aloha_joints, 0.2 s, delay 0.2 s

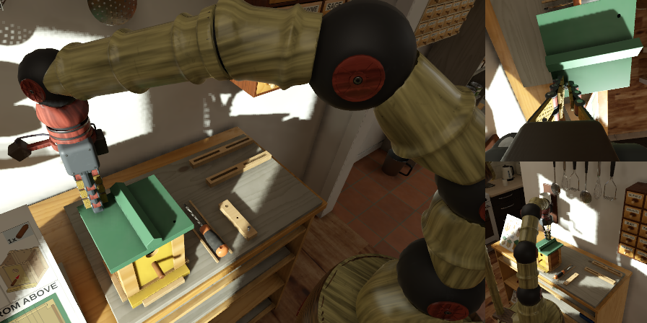R joints -24 12 37 61 0 69 135, 626 265 219, 0 -1 -100, -93 36 0, 9. Torso joints 171. Base. Camera 169 435 739, 41 -62 -67, -78 -62 10
[-0.420, 0.217, 0.654, 1.072, -0.007, 1.200, 2.359, 0.07, 0.171, 0.000, 0.000, 0.000]

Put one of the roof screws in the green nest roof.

[-0.424, 0.210, 0.651, 1.086, -0.003, 1.196, 2.794, 0.06, 0.170, 0.000, 0.000, 0.000]
